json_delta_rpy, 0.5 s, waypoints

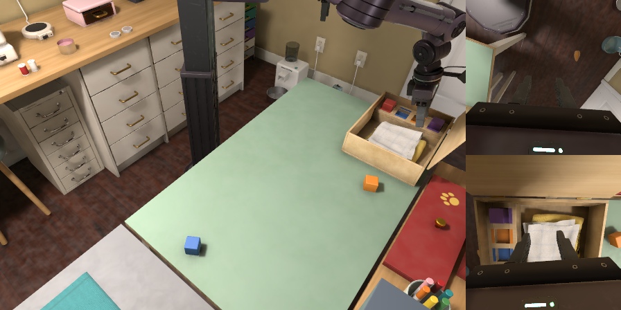R 592 -287 135, 23 -13 -97, -49 -87 0, 45. L 361 281 187, 6 -2 -100, 33 95 0, 41. Base. Camera 112 -1083 759, -7 69 -72, 100 9 -1

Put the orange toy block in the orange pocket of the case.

{"right": {"position": {"x": -61.0, "y": -58.3, "z": 0.8}, "rotation": {"roll": 0.8, "pitch": 1.1, "yaw": 5.9}}, "left": {"position": {"x": 0.0, "y": -0.6, "z": 0.2}}, "base": {"forward": 0.0, "left": 0.1, "turn_left": 0.0}}
